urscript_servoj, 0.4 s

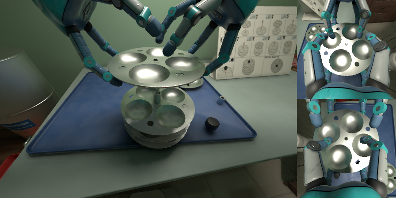R joints 53 54 -46 129 86 -68 124, 348 -85 192, 2 61 -79, 71 -57 -42, 85, tips 0 -49 123, 49 0 123, 0 49 123, -49 0 122. L joints 76 53 -75 125 -91 34 -53, 348 -1 206, -1 -77 -64, -72 -43 54, 114, tips 0 63 123, 63 0 123, 0 -64 123, -64 0 123. Torso joints 487. Base. Head -6 42. Camera 159 -9 257, 74 -8 -67, -10 -99 0
servoj([0.9168, 0.9350, -0.8056, 2.2522, 1.4993, -1.1856, 2.1565]) # right
rq_move(82) # right
set_thumb([0.000, -0.049, 0.123]) # right
set_index([0.049, 0.000, 0.123]) # right
set_middle([0.000, 0.049, 0.123]) # right
set_ring([-0.049, 0.000, 0.122]) # right
servoj([1.3186, 0.9229, -1.3167, 2.1736, -1.5803, 0.5947, -0.9250]) # left
rq_move(25) # left
set_thumb([0.000, 0.063, 0.123]) # left
set_index([0.063, 0.000, 0.123]) # left
set_middle([0.000, -0.064, 0.123]) # left
set_ring([-0.064, 0.000, 0.123]) # left
set_torso([0.487])
set_base([0.000, 0.000, 0.0000])
set_head([-0.1044, 0.7342])

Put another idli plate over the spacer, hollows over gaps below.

servoj([0.8676, 0.9541, -0.8177, 2.2994, 1.4609, -1.1662, 2.1645]) # right
rq_move(84) # right
set_thumb([0.000, -0.050, 0.123]) # right
set_index([0.050, 0.000, 0.123]) # right
set_ring([-0.049, 0.000, 0.123]) # right
servoj([1.2965, 0.8992, -1.3415, 2.2062, -1.6964, 0.5820, -0.8331]) # left
rq_move(26) # left
set_thumb([0.000, 0.064, 0.124]) # left
set_index([0.064, 0.000, 0.123]) # left
set_middle([0.000, -0.063, 0.123]) # left
set_base([0.000, 0.000, -0.0002])
